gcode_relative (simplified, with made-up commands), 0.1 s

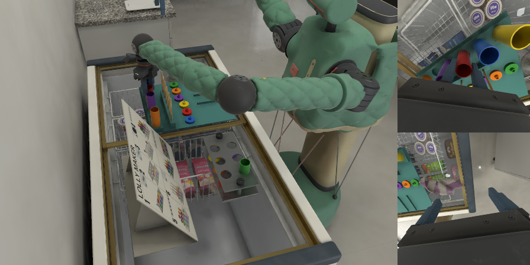R 632 -555 273, 0 0 -100, 0 -100 0, 110. L 791 -168 83, 0 0 -100, -77 -63 0, 34. Base. Camera 967 1026 906, -24 -70 -67, -95 32 0

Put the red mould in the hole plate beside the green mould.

T2 G91 G1 X0.1 Y-0.1 Z4.5 A0.0 B0.0 C0.0 S24.1
